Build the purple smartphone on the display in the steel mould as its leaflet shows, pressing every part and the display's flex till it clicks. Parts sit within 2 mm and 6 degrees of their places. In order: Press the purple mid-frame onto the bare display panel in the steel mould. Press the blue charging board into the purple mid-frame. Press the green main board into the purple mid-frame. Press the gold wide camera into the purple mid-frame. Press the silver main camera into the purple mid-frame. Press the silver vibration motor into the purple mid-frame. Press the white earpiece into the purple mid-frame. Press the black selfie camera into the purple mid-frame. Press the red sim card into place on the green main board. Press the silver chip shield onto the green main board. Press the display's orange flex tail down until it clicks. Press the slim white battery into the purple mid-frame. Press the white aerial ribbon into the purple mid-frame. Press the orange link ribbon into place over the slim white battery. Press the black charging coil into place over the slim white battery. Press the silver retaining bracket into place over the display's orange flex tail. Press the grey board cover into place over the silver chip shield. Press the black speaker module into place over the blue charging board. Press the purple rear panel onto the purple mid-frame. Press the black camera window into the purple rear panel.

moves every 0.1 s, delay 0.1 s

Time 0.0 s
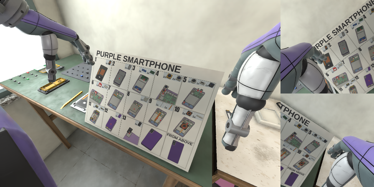C539 R534534280500600500552500585096t515488623i521606624m504606625r487607622e592504244 L452537322500600500448500415096t515512623i521394624m504394625r487393622e389543289 E532539

hold
R500498500 L500498500
R500492500e499492499 L500492500e501494501
R500485499e499485497 L500485499e501488501
R500479499501500500500e499480496 L500479499501500500500e501482501
R500475499e498478496 L500475499e500477500
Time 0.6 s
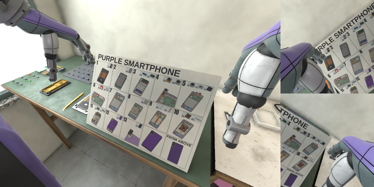C539 R535532281500600500553500585096t515488623i521606624m504606625r487607622e593504244 L454536324500600500447500415096t515512623i521394624m504394625r487393622e391543292 E532539

R499471500e497476496 L499471500e499472500
R499474500500500499500e497478497 L499474500500500499500e499475499
R500478499e498480496 L500478500e499479498
R500480499e499481495 L500480500e499479498
R500481500e499482495 L500481499501500500500e499480497
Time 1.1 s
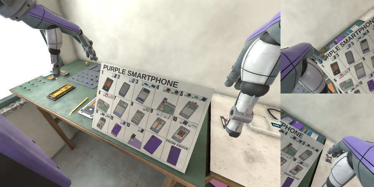C539 R534529285501600501552499585096t515488623i521606624m504606625r487607622e592503247 L453533328501600501448501415096t515512623i521394624m504394625r487393622e390541295 E532539

R500480500501500500500e499480494 L500480499e498479496
R500479500e498478492 L500479500e498476496
R500480500e498479491 L500480500e497477495
R500480500e498480490 L500480500e497476495
R500482500e498482490 L500482501e497476494
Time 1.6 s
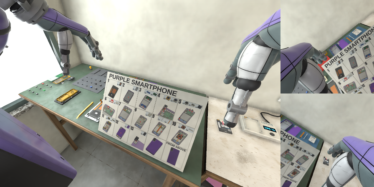C539 R540533286501600501553498585096t515488623i521606624m504606625r487607622e596507243 L458537329501600502447502415096t515512623i521394624m504394625r487393622e394543295 E532539

R501489501499500501500e498486490 L501489501499500501500e497481493
R501497502e499492492 L501496502e498489495
R501503502499500501500 L501502502499500500500e501497499
R501503501 L501503501499500500500
hold
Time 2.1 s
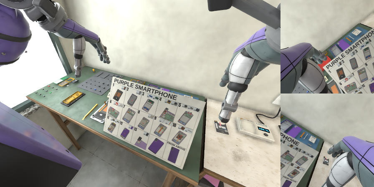C538 R546540295500600499553501585096t515488623i521606624m504606625r487607622e600511247 L464544339500600499446499416096t515512623i521394624m504394625r487393622e398545302 E532539

L499497499
hold
B500501498
B499503492
B499507484
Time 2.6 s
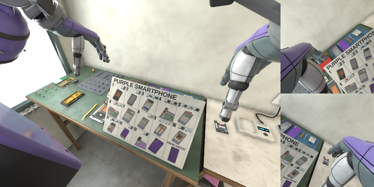C538 R546539295500600500553500585096t515488623i521606624m504606625r487607622e600511247 L464543339500600500446500416096t515512623i521394624m504394625r487393622e398545302 E532539

B499511476
B498514468
B498517460
B498520454
B497523447
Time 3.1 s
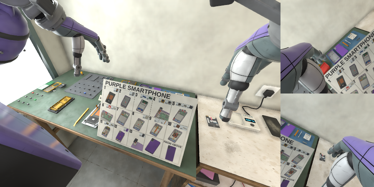C539 R544538294500600500554500584096t515488623i521606624m504606625r487607622e599510247 L463542338500600500446500416096t515512623i521394624m504394625r487393622e396544299 E532539

B497525441
B497527436
B497530431
B497532427
B497533425
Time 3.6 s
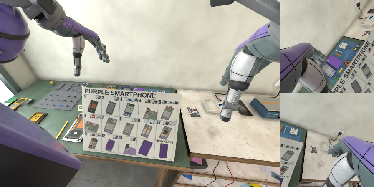C539 R545537293500600500554500584096t515488623i521606624m504606625r487607622e600508247 L464540337500600500446500416096t515512623i521394624m504394625r487393622e396542297 E532539

B497534422
B497535419
B497535418
B497535418
B497535418
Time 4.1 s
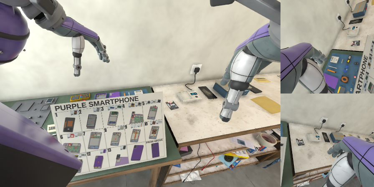C539 R542535290500600500555500583096t515488623i521606624m504606625r487607622e597507244 L462539336500600500444500417096t515512623i521394624m504394625r487393622e394540297 E532539

B497534422
L501500500 B496533422
B497531427
B497530431
B497529433
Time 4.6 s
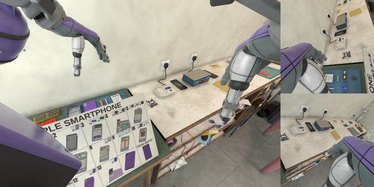C539 R545537295500600500553500585096t515488623i521606624m504606625r487607622e601509249 L464540338500600500446500416096t515512623i521394624m504394625r487393622e397542298 E532539

B497526440
B497523446
B498520452
B498518459
B498515466
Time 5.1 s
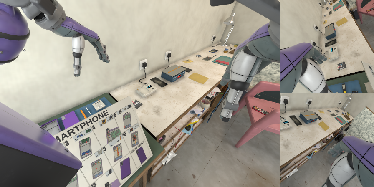C539 R542541291500600500553500585096t515488623i521606624m504606625r487607622e597513244 L460545334500600500447500415096t515512623i521394624m504394625r487393622e394547295 E532539

B498511473
B499508481
B499504490
hold
hold
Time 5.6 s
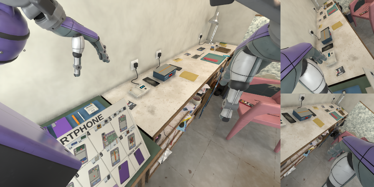C538 R539537294500600500552500586096t515488623i521606624m504606625r487607622e595509247 L457541336500600500448500415096t515512623i521394624m504394625r487393622e392543298 E532539

E501500
E514504
E541512
E574521
E602529
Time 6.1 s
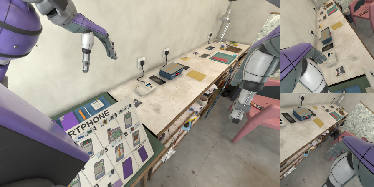C540 R548537291500600500558500582096t515488623i521606624m504606625r487607622e600508240 L470540339500600500442500418096t515512623i521394624m504394625r487393622e402542306 E537540

E614532
E607530
E581522
hold
hold
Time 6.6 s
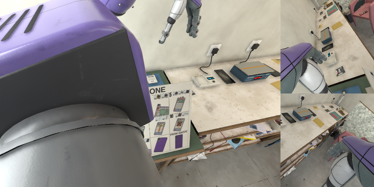C549 R572534258500600500591500541096t515488623i521606624m504606625r487607622e591505188 L529537340500600500409500459096t515512623i521394624m504394625r487393622e453539346 E568549

hold
hold
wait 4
Li499500500m500513500r500505501
Li496500500m500539491r500528499
Li495500500m501557468r501560478
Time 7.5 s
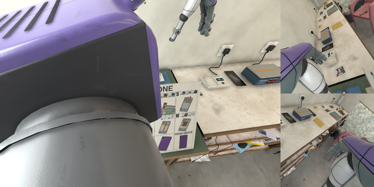C550 R574533253500600500594500534096t515488623i521606624m504606625r487607622e588505182 L536537338500600500406500466096t515512623i521394624m504401625r487396622e462539349 E570550

Li495500500m502547453r502560452
Lm502524459r504536447
Lr502508469
Lr500501490
Lr500500496
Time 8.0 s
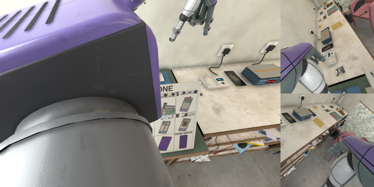C550 R574533253500600500594500534096t515488623i521606624m504606625r487607622e588505182 L536537338500600500406500466072t515512623i515395624m506456575r490460570e462539349 E570550

hold
L503501500
L510504501499500499500
L520509503498500498500
L529515506497500497500
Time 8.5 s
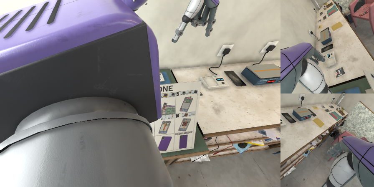C550 R574533253500600500594500534096t515488623i521606624m504606625r487607622e588505182 L539538338501600499406500466072t515512623i515395624m506456575r490460566e461538349 E570550

L536522509496499496500
L538529512497498495500
L536535516498497495500
L531539519498497495500
L524540522499498495500e500492500
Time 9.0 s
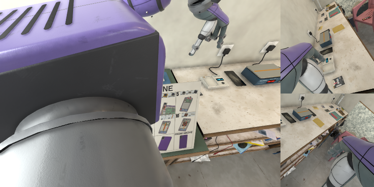C550 R574533253500600500594500534096t515488623i521606624m504606625r487607622e588505182 L558553344507600493407504463072t515512623i515395624m506456575r490460566e461528349 E570550

L515538522501498495500e500495501
Re499498498 L509533520502498496500e498494499
L504525515501499497500e500494498
L502518510500499498500e500498499
L501506505
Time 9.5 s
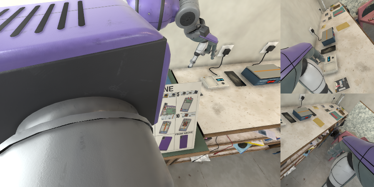C549 R575534254500600500594500534096t515488623i521606624m504606625r487607622e589504182 L566571355513599494408509461072t515512623i515395624m506456575r490460566e462523350 E570550

hold
hold
hold
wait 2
L500504503501500500500
L499512508501499499500e500496498
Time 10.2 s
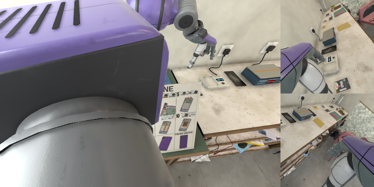C549 R575533254500600500594500534096t515488623i521606624m504606625r487607622e589504182 L566572356514599494409510460072t515512623i515395624m506456575r490460566e462523350 E570550

L497521514501499498500e500491499
L492528521502500498500e500488498
L485533526504500498500e498483497
L477539528504500498500e500483497
L469535529504501499500e498481496
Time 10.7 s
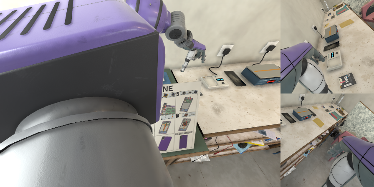C550 R574534253500600500594500534096t515488623i521606624m504606625r487607622e588505182 L561585364516599498409514460072t515512623i515395624m506456575r490460566e460518348 E570550

L461534528504503500500e499483496
L457528525503504500500
L458520521503503500500
L463513515502503501500e498489496
L472508509501503501500e501492498
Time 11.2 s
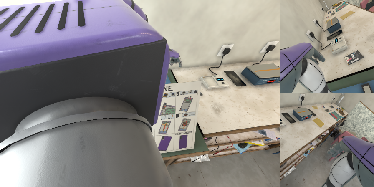C550 R574533253500600500594500534096t515488623i521606624m504606625r487607622e588504182 L540601379518598504408518466072t515512623i515395624m506456575r490460566e459508346 E570550

L482505505
hold
L499501500500500501500
hold
hold
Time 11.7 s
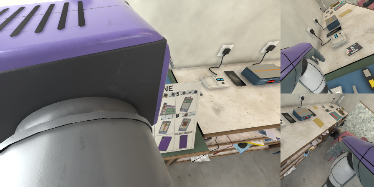C550 R574533253500600500594500534096t515488623i521606624m504606625r487607622e588504182 L532603381517598504407517468072t515512623i515395624m506456575r490460566e459506345 E570550

hold
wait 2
L496501501
L485503504500501500500
L471503507501503501500
L457502509501505502500
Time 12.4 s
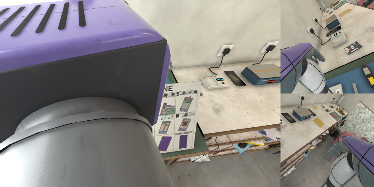C550 R574533253500600500594500534096t515488623i521606624m504606625r487607622e588504182 L529604382516599504407517469072t515512623i515395624m506456575r490460566e459505345 E570550

L445499508500506503500
L434494506498506504500
L426486502497506505500
L426479497495506505500
L429473492494506506500
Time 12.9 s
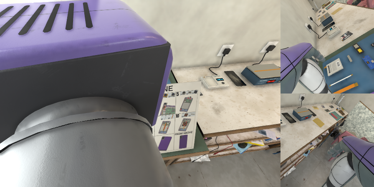C550 R574533253500600500594500534096t515488623i521606624m504606625r487607622e588504182 L497601385511599502403511479072t515512623i515395624m506456575r490460566e459496341 E570550

L435469489493505506500
L449471488494503505500e505486493
L464477489495502504500e506490495
L479485493496501502500e504495498
L491494497
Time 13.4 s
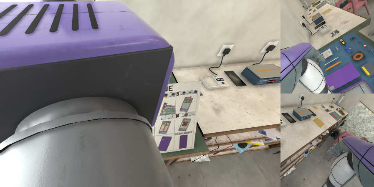C550 R574533253500600500594500534096t515488623i521606624m504606625r487607622e588504182 L465586379502600492401501486072t515512623i515395624m506456575r490460566e460488336 E570550

hold
hold
hold
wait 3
L501501501
hold
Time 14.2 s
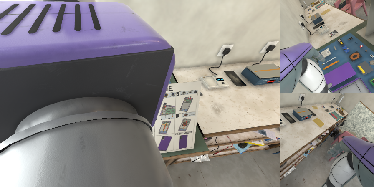C550 R574533253500600500594500534096t515488623i521606624m504606625r487607622e588504182 L463584378502599490401500486072t515512623i515395624m506456575r490460566e461487336 E570550

hold
hold
L500509499t500498501i500508502
L500519500t500495502
L500530500
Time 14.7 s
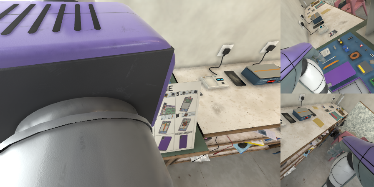C550 R574533253500600500594500534096t515488623i521606624m504606625r487607622e588504182 L463587378502599490401500486069t515511623i515399625m506456575r490460566e460488337 E570550

L500538500500500501500t500495501
L500542500t500498500i500501500
L500542500t500494501i500506501m500500498r500500498
L500541500t499500500i500499500m500500499r500500499
L500538500t500495501i500504501m500500499
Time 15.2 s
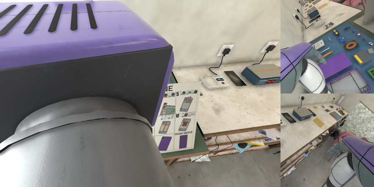C550 R574533253500600500594500534096t515488623i521606624m504606625r487607622e588504182 L463608378501599489401500486058t515504625i515405626m506456574r490460565e457502343 E570550

L500528500t500500499i500497499m500500501r500500501
L500516500t500498500i500502500m500501500
L500507500t500495501i500505501m500500498r500499498
L500502500t500501500i500498500m500500501r500500501
Lm500500501r500500501
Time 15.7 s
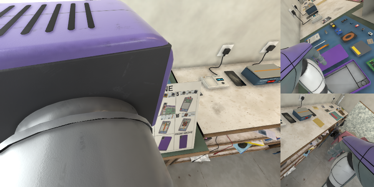C550 R574533253500600500594500534096t515488623i521606624m504606625r487607622e588504182 L463619378501599489401500486053t515500625i515408627m506457573r490459565e455512345 E570550

Lt500504499
L500501500
L500508500
L500515500
L500511501
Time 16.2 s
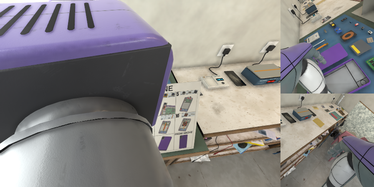C550 R574533253500600500594500534096t515488623i521606624m504606625r487607622e588504182 L463622378501599489401500486059t515504625i515403626m506457574r490460566e455514346 E570550

hold
L500500500
hold
hold
L500502500
L500505500
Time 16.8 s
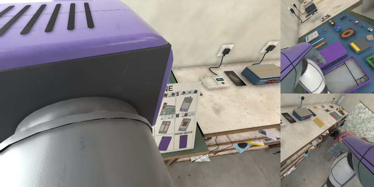C550 R574533253500600500594500534096t515488623i521606624m504606625r487607622e588504182 L463624379501599490401500486059t515504625i515403626m506457574r490460566e454516346 E570550

L500506500
L500506500
L500505500
L500505500
L500506500
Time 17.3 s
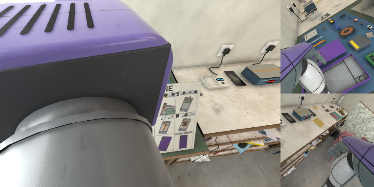C550 R574533253500600500594500534096t515488623i521606624m504606625r487607622e588504182 L463626378501599489401500486059t515504625i515403626m506457574r490460566e454519347 E570550

L500506500
L500506500
L500505500
L500505500
L500506500
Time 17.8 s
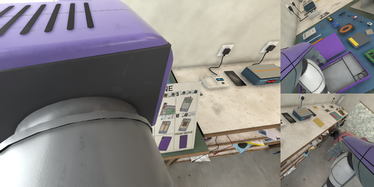C550 R574533253500600500594500534096t515488623i521606624m504606625r487607622e588504182 L463630378501599490401500486059t515504625i515403626m506457574r490460566e454522347 E570550

L500500500t500499500
Lt500494501i500504501m500500499r500500499
Lt500490501i500509501m500500497r500500497
Lt500490501i500510501
Lm500500497r500500497
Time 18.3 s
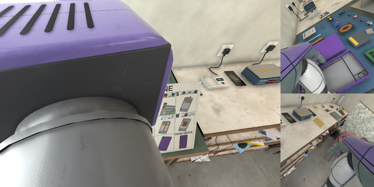C550 R574533253500600500594500534096t515488623i521606624m504606625r487607622e588504182 L463630379501599490401500486057t515502625i515404626m506457573r490460565e454522347 E570550

Lt500493501i500506501m500500497r500500497
Lt500494500i500505500m500500497
L501499500t500493500i500506500m500500497r500500497
L501496501m500500497r500500497
L500495501t500493500i501507500m500500497
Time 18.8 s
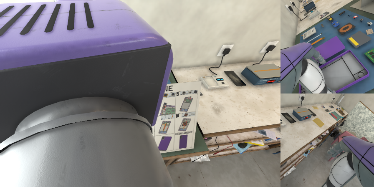C550 R574533254500600500594500534096t515488623i521606624m504606625r487607622e588504182 L463629379501599490401500486048t515496625i515410626m506457569r490460561e454522347 E570550

Lt500495500i501505500m500500497r500499497
Lt500497500i500502500
L500499500m500499499r500498499
Lt500493500i500506500
Li500508500m500499499r500499500
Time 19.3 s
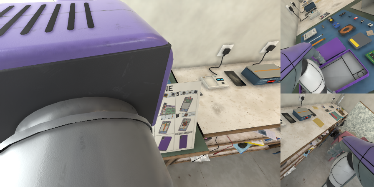C550 R574533253500600500594500534096t515488623i521606624m504606625r487607622e588504182 L463628379501599489401500486049t515496625i515409626m506456565r490458557e454520347 E570550

Lt501492500i501509500r500499499
Lt501490500i501510500m500499498
hold
Lt500489500
hold
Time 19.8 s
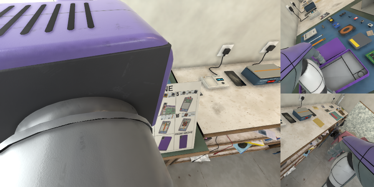C550 R574533253500600500594500534096t515488623i521606624m504606625r487607622e588504182 L463628379501599490401500486048t516496625i515411625m506455563r490457556e454520347 E570550

L500499500
L500497500
L500494500
L500491500
L500489500
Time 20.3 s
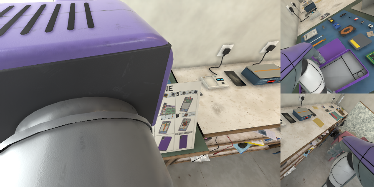C550 R574533253500600500594500534096t515488623i521606624m504606625r487607622e588504182 L463627379501599490401500486048t515496625i515410625m506455563r490457556e454519347 E570550

L500489500
L500493500
hold
hold
hold
hold
